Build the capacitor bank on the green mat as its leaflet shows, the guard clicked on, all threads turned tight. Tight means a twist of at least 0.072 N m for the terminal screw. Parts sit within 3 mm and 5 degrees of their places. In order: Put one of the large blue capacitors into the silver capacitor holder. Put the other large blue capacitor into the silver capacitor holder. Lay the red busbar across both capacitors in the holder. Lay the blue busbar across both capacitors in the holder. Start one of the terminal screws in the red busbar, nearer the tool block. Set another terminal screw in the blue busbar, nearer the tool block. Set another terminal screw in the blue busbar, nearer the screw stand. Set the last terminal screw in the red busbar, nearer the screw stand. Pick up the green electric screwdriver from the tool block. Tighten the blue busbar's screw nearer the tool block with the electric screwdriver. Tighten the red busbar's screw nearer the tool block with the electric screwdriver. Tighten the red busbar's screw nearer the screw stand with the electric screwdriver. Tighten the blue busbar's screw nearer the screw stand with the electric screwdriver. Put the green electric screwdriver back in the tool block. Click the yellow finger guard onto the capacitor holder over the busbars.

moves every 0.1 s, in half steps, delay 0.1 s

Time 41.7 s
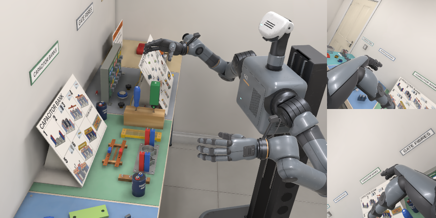C531 R500673649454513412413474542096t517487622i529606624m506607625r482607621e598728726 L545676495423524560564519574096t517513622i529394624m506393625r482393621e663725507

hold
R500496500 L500496500
R500488500e500488500 L500488500e500488500
R500476500e503474500 L500476500e502476501
R500464500e503462500 L502464501e500464503
R502456501e500456500 L502456501e500456500
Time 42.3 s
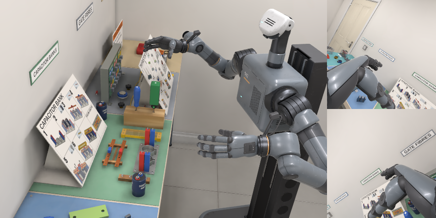C531 R500669649454513412413474542096t517487622i529606624m506607625r482607621e597725726 L545672495423524560564519574096t517513622i529394624m506393625r482393621e663723507

R500446500e493452503 L500446500e499450494
R500448500e492454501 L500448500e499452494
R500456500e497458500 L500456500e500458497
R500458500e500460500 L500458500e500460500
R500458500e500460500 L500458500e500458500
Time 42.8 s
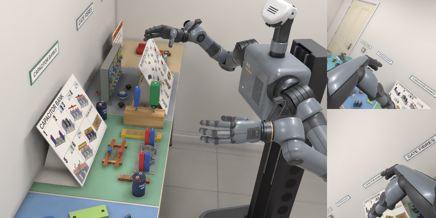C531 R500656649454514412413475542096t517487622i529606624m506607625r482607621e596713726 L546659495423524560564519574096t517513622i529394624m506393625r482393621e663710506

R500460500e503460500 L500462500e502460501
R500462500e503460500 L500462500e500460503
R500460500e503460500 L500460500e499460502
R500456500e500458500 L500456500e498458499
R500458500e500458500 L500458500e500458500
